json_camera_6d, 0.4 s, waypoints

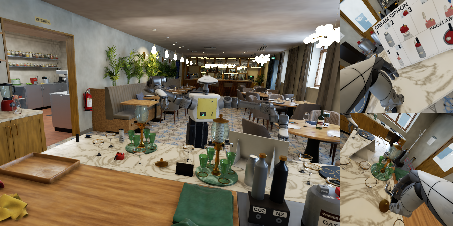R -50 -41 1592, -4 98 20, 62 18 -76, 26, tips 15 27 134, 26 69 136, 7 71 135, -11 47 60. L 895 272 1638, -4 98 21, 31 -19 93, 51, tips 13 -17 134, 25 -85 135, 7 -85 135, -11 -43 71. Base. Camera 702, 3 -98 -21
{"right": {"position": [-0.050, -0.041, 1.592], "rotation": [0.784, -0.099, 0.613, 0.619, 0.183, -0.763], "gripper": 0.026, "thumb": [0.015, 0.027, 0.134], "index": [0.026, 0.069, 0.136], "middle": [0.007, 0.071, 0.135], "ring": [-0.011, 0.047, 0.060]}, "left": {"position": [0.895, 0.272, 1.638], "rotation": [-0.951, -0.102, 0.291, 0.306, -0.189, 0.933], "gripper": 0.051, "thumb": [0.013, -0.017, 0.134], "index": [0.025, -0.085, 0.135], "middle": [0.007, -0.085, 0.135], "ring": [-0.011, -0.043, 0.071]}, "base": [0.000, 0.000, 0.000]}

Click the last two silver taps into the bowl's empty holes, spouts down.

{"right": {"position": [-0.051, -0.041, 1.592], "rotation": [0.784, -0.099, 0.613, 0.620, 0.183, -0.763], "gripper": 0.011, "thumb": [0.015, 0.055, 0.125], "index": [0.024, 0.054, 0.131], "middle": [0.006, 0.059, 0.130], "ring": [-0.011, 0.047, 0.060]}, "left": {"position": [0.986, 0.332, 1.626], "rotation": [-0.974, -0.078, 0.215, 0.226, -0.197, 0.954], "gripper": 0.051, "thumb": [0.013, -0.017, 0.134], "index": [0.025, -0.085, 0.135], "middle": [0.007, -0.085, 0.135], "ring": [-0.011, -0.043, 0.071]}, "base": [0.000, 0.000, 0.000]}
